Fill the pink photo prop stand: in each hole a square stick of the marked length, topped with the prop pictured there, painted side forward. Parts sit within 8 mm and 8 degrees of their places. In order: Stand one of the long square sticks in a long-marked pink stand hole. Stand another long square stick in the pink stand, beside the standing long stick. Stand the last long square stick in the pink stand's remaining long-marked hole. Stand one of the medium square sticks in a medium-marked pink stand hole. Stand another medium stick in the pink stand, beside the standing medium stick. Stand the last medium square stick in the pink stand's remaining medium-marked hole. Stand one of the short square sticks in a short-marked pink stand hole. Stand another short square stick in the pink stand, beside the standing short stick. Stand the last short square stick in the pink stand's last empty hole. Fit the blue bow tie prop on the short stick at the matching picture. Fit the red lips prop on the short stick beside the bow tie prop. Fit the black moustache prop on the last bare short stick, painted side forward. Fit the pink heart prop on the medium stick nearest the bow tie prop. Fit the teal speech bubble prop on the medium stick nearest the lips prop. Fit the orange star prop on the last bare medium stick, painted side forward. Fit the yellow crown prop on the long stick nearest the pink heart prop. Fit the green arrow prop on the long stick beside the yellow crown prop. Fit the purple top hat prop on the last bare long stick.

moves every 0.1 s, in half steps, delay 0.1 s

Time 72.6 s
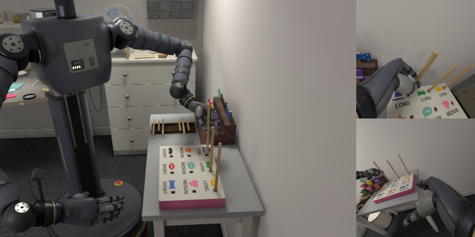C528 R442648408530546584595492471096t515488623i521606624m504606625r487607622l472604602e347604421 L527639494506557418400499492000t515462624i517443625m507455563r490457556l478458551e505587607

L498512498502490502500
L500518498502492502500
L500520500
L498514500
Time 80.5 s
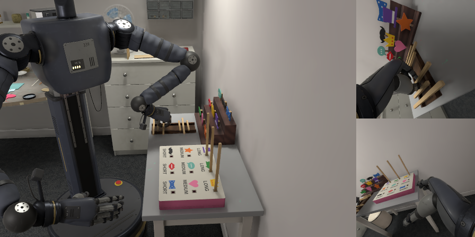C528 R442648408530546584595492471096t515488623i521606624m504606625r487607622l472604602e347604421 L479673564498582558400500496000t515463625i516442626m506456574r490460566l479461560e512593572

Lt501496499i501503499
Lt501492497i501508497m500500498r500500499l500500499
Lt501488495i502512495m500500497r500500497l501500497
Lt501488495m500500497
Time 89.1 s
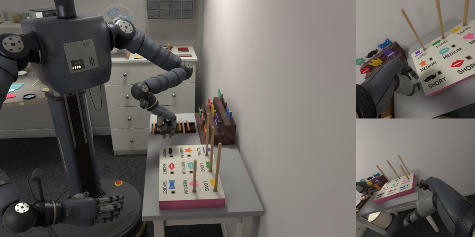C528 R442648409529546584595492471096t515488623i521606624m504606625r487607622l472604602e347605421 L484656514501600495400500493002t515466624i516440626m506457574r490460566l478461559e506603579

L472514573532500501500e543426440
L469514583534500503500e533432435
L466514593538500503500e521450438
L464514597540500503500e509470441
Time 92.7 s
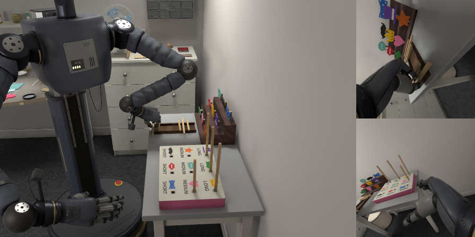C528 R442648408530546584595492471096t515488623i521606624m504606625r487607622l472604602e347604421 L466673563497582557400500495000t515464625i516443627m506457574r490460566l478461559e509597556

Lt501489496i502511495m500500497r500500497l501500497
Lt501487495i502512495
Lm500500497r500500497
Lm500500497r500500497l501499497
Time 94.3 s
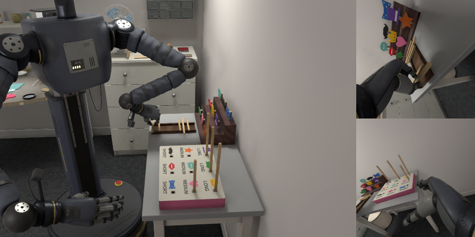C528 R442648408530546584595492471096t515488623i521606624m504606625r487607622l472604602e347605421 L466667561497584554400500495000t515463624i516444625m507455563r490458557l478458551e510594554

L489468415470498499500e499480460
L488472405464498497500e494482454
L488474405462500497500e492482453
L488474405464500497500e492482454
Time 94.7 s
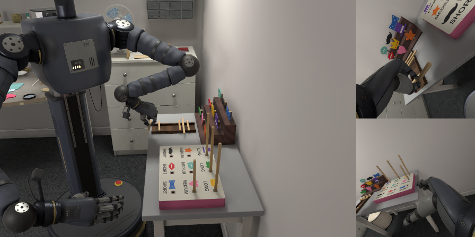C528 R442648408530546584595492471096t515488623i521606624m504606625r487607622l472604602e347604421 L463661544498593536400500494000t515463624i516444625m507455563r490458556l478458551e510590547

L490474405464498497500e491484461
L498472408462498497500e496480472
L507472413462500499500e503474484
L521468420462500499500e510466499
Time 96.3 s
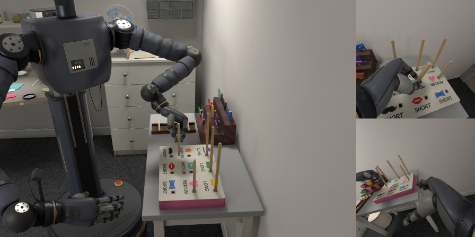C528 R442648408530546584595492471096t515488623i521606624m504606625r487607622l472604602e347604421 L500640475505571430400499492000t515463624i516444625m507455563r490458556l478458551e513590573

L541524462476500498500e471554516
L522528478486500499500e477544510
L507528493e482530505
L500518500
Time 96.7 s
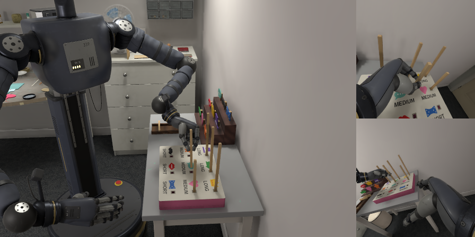C528 R442648408529546584595492471096t515488623i521606624m504606625r487607622l472604602e347604421 L510645466506558419400499492000t515463624i516444625m507455563r490458556l478458551e507602577

hold
hold
hold
hold
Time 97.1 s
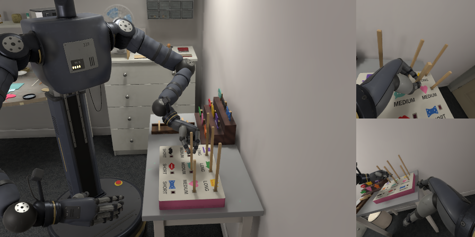C528 R442648408530546584595492471096t515488623i521606624m504606625r487607622l472604602e347604421 L510646466506558419400499492000t515463624i516444625m507455563r490458556l478458551e507603577

L500500500498500500500
Lt503488496i501511496r500499499
hold
L500502500
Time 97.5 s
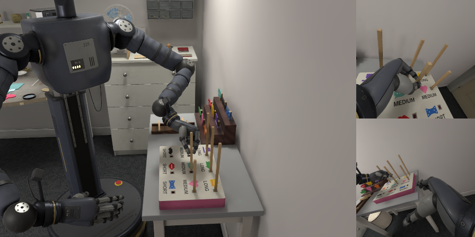C528 R442648408530546584595492471096t515488623i521606624m504606625r487607622l472604602e347604421 L510646466506557418400499492000t515463624i516444625m507455563r490458556l478458551e507603577

L500506498502498502500
L500510498502496504500e492516497
L502516498e488520501
L500520500e488518503
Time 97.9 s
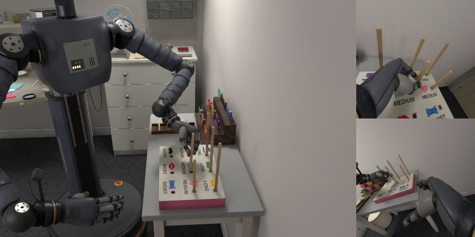C528 R442648408530546584595492471096t515488623i521606624m504606625r487607622l472604602e347605421 L510648466507558419401497490000t516463624i516444625m507455563r490457556l478458551e505605577

L500512500e492512503
hold
Lt499489496i502511496
hold
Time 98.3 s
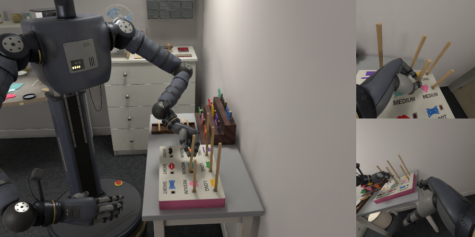C528 R442648409530546584595492471096t515488623i521606624m504606625r487607622l472604602e347605421 L510649466507557418401498490000t518463624i516444625m507455563r490457556l478458551e504607577

hold
hold
hold
L500504500
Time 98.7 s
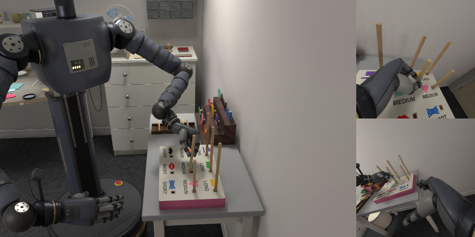C528 R442648409530546584595492471096t515488623i521606624m504606625r487607622l472604602e347605421 L510649466507557418401498490000t518463624i516444625m507455563r490457556l478458551e504607577

L500498500e494506504
L500492500e493510507
L498488500e494508504
hold
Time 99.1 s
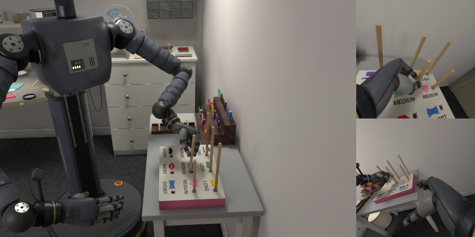C528 R442648408529546584595492471096t515488623i521606624m504606625r487607622l472604602e347605421 L510648466507558419401497490000t516463624i516444626m507455563r490457556l478458551e503608578

hold
hold
hold
hold
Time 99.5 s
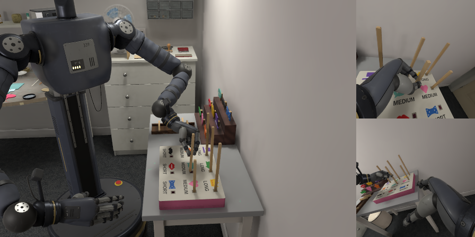C528 R442648408530546584595492471096t515488623i521606624m504606625r487607622l472604602e347605421 L510647466507558419401497490000t516463624i516444626m507455563r490457556l478458551e503608578

L500498502500502496500
L500498502501504494500
L500500500501504492500
L500500500501504492500t499489496
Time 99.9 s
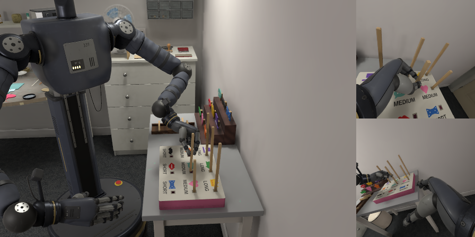C528 R442648408530546584595492471096t515488623i521606624m504606625r487607622l472604602e347605421 L510647466507558419400501492000t516463624i516444626m507455563r490457556l478458551e503608579

hold
L500506500
L500514500
L500518500
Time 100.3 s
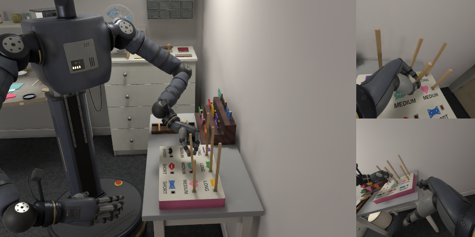C528 R442648408530546584595492471096t515488623i521606624m504606625r487607622l472604602e347605421 L510648466508558419400503493000t515463624i516444626m507455563r490457556l478458551e503608579

L500514502
hold
hold
hold
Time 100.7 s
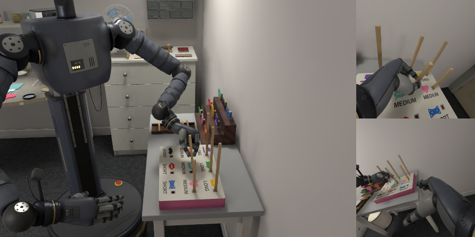C528 R442648409530546584595492471096t515488623i521606624m504606625r487607622l472604602e347605421 L510649466508558419400504493000t516463624i516444625m507455563r490457556l478458551e502609579

hold
hold
hold
L500506500
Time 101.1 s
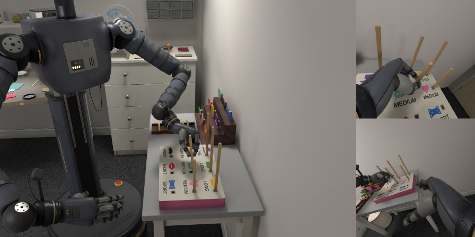C528 R442648409530546584595492471096t515488623i521606624m504606625r487607622l472604602e347605421 L510649466508558419400504493000t516463624i516444625m507455563r490457556l478458551e502609579

L500500500
L500494500
L500492502
L500492500
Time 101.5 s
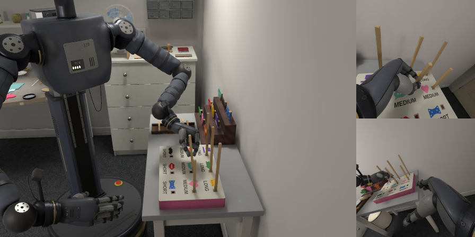C528 R442648408530546584595492471096t515488623i521606624m504606625r487607622l472604602e347605421 L510648466508558419400503493000t515463624i516444625m507455563r490457556l478458551e503609579

hold
L500498500
hold
Lt502489497
hold
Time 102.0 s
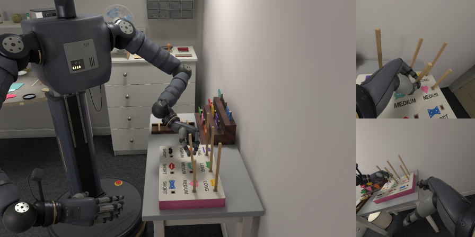C528 R442648408530546584595492471096t515488623i521606624m504606625r487607622l472604602e347605421 L510647466508558419400503493000t515463624i516444625m507455563r490457556l478458551e503609579

hold
L500500500500498502500
L500500500498496504500
L500498500499494508500
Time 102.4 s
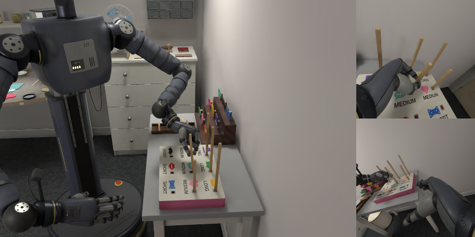C528 R442648408530546584595492471096t515488623i521606624m504606625r487607622l472604602e347605421 L510647466508559419400503492000t515463624i516444625m507455563r490457556l478458551e503609579

L498498500499490510500
L498498498499492508500
L498500498499494506500
L502502500
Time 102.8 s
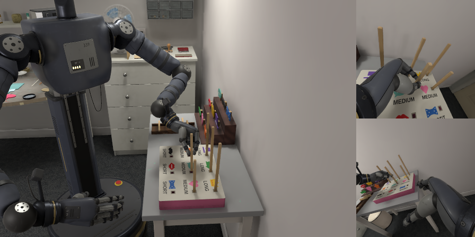C528 R442648408530546584595492471096t515488623i521606624m504606625r487607622l472604602e347605421 L510647466509558419401496486000t515463624i516444625m507455563r490457556l478458551e502610577

L502506502
L500514502
L498518500
L498512500
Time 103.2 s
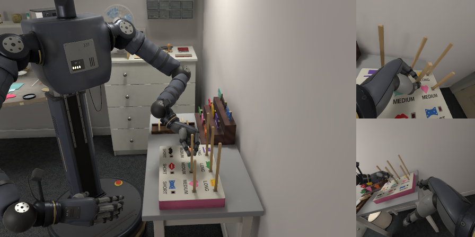C528 R442648408530546584595492471096t515488623i521606624m504606625r487607622l472604602e347605421 L510649466509558419401495485000t515463624i516444625m507455563r490457556l478458551e501611577

L500504500
hold
hold
hold
L500510500e492508503
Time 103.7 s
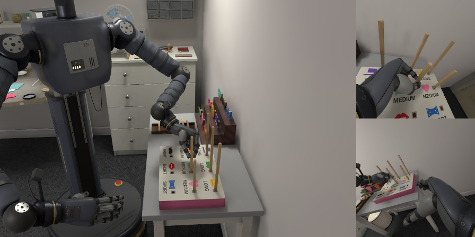C528 R442648408530546584595492471096t515488623i521606624m504606625r487607622l472604602e347605421 L510650466509558419401495485000t515463624i516444625m507455563r490457556l478458551e501611577

L500522500e484518505
L500528500500500502500e482520505
L500526500e484518505
L500516502
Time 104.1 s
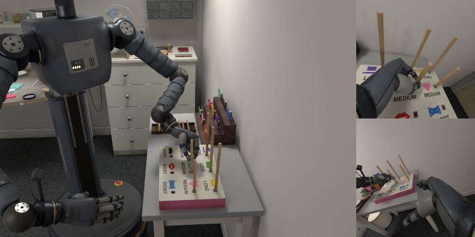C528 R442648408530546584595492471096t515488623i521606624m504606625r487607622l472604602e347605421 L510655466509558419401494485000t515463624i516444625m507455563r490457556l478458551e497615578

Lt503488496
hold
hold
Lt501494498i501506498
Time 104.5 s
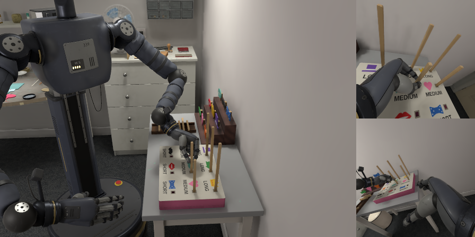C528 R442648408530546584595492471096t515488623i521606624m504606625r487607622l472604602e347605421 L510656466509558419401494485000t516463624i516444625m507455563r490457556l478458551e497615578

Lt499500500i500501500
Lt500502500i500499500
Lt500503500i500497500
Lt500503500i500496500
hold
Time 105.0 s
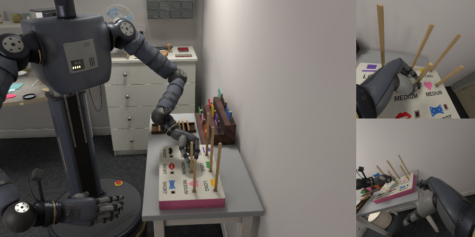C528 R442648408530546584595492471096t515488623i521606624m504606625r487607622l472604602e347605421 L510656466509558419401494485003t516466624i516441626m507455563r490457556l478458551e497615578

Li499497500m500500502r500501502l500501502
Lm500501507r500502506l500502505
L498494504t499501500m500500505r500501505l500501504
L497488514m500500503r500501503l500501502
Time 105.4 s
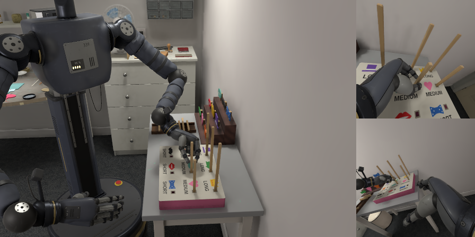C528 R442648408530546584595492471096t515488623i521606624m504606625r487607622l472604602e347605421 L510656466509558419401494485005t516467624i516438626m507456567r490459560l478460554e497615578

L499482530502500500500m500502504r500502503l500500502
L496472547506500499500m500502504r500502504
L495470557514502501500t500496499i500504499m499500505r500500504l501501504
L495474563524502502500t501492498i501508498m499499501r500499501l501500502
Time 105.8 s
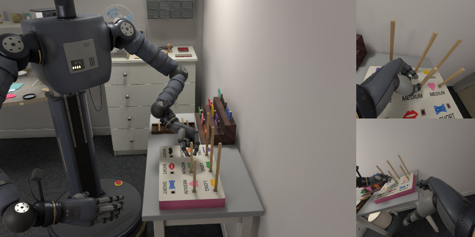C528 R442648408530546584595492471096t515488623i521606624m504606625r487607622l472604602e347605421 L509651474509561421401495485005t515468624i516438626m507458572r490461564l478460557e499613584

L498478566532502503500t500498499i500503499m500499502r500499501l501500502
L498480570536504503500t501496499i501504499m500499500r500500499l501500500e525450530
L498482572536504503500t499504501i499496501m500500501r500500501l500500501
L496488575538504503500m500500501
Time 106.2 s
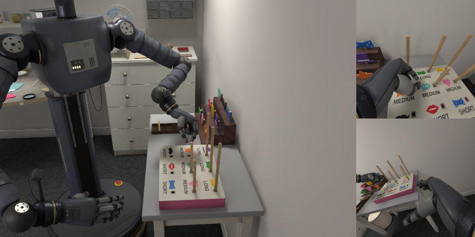C528 R442648408530546584595492471096t515488623i521606624m504606625r487607622l472604602e347605421 L509647492505580440401497486000t516463623i516444624m506456573r490460565l479461559e504601594

L494496575538504503500
L496504577538502503500t500501501
L498514576538502503500
L496524577538504503500
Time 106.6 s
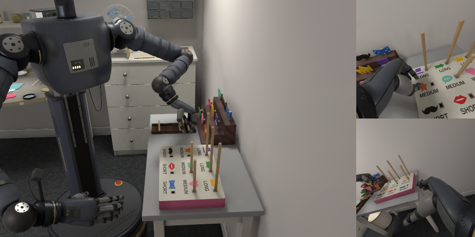C528 R442648408530546584595492471096t515488623i521606624m504606625r487607622l472604602e347605421 L508648510503594466401498488003t515466625i516440625m506457574r490460566l479461559e505594600

L495530579540504503500
L495530581538502503500e501478516
L497528579538502503500e501482514
L498526574538504503500
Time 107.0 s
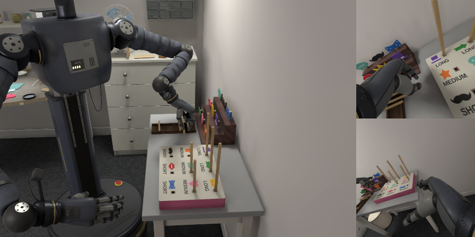C528 R442648408530546584595492471096t515488623i521606624m504606625r487607622l472604602e347604421 L507654526500600491401500490002t515466625i516440625m506457574r490460566l479461559e505591603

L496526573538504503500
L496520571538502503500
L496516569538502503500
L498514566538502503500
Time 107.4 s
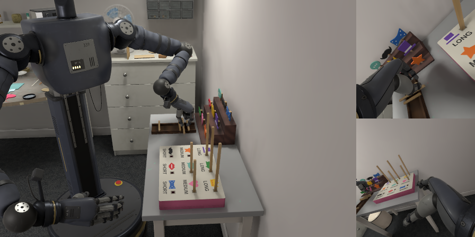C528 R442648408530546584595492471096t515488623i521606624m504606625r487607622l472604602e347605421 L506659543498598520400500492002t515466625i516440625m506457574r490460566l479461559e505589606

L497512564538502503500
L495512565538504503500
L495514559534504501500
L498520548528502502500
